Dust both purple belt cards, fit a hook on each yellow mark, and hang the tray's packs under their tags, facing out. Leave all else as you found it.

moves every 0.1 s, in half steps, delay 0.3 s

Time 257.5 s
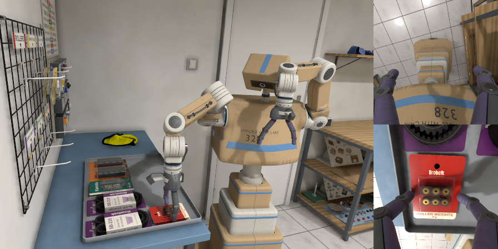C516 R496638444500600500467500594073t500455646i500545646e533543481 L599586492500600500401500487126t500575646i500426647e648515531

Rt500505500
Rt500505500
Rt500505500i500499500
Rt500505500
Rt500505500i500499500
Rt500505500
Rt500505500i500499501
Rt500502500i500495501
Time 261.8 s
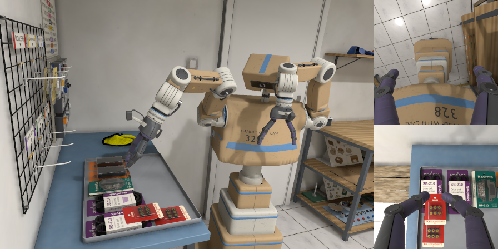C516 R463590435454587483473504596041t500470647i500528647e537530489 L599586492500600500401500487126t500575646i500426647e648515531

R522540509478570470500
R522540509478574470500
R519540509481576473500
R519538509483578474500
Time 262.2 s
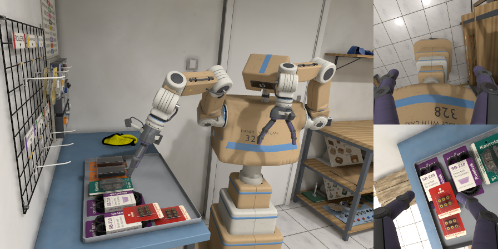C516 R467599436465593488518519596074t500455646i500545647e531529490 L599586492500600500401500487126t500575646i500426647e648515531

R517536507484580475500
R515534508487582478500
R513532506489582479500
R512532505490584481500e465520491
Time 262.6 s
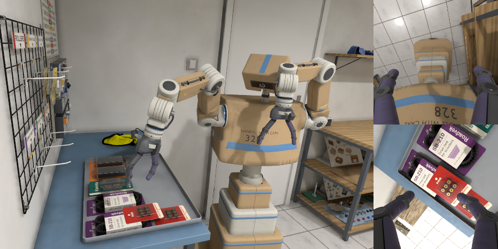C516 R471607437476597492566522572074t500454646i500545647e525528491 L599586492500600500401500487126t500575646i500426647e648515531

R509530505493584483500e469526486
R507530504495584485500e472528486
R504530504494586486500e471528488
R502530504495586488500e471528488
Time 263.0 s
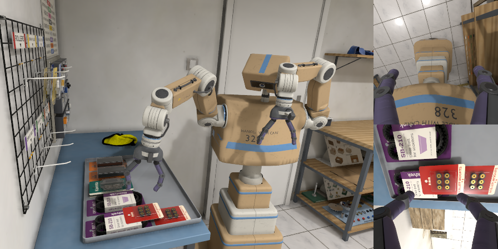C516 R473615438487599496597514518074t500454646i500545647e518530491 L599586492500600500401500487126t500575646i500426647e648515531

R500530503497586489500e470530489
R499530501499586492500e472532489
R497526500498584493500e471526493
R497522500500572494500
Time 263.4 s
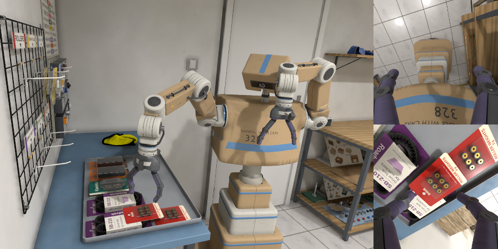C516 R474623438495600499586503448074t500454646i500545647e511536488 L599586492500600500401500487126t500575646i500426647e648515531

R497518500498560496500
R499510501499540499500
R500504503500524500500
R500500503500510500500
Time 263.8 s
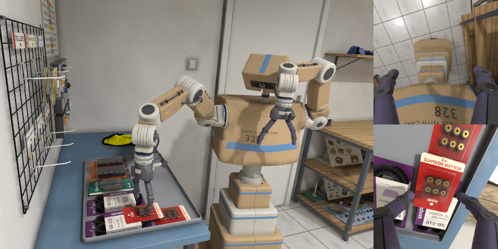C516 R473629438499600500546500411074t500454646i500545647e507540487 L599586492500600500401500487126t500575646i500426647e648515531

hold
hold
hold
R503496503500490500500t500490500i500510500
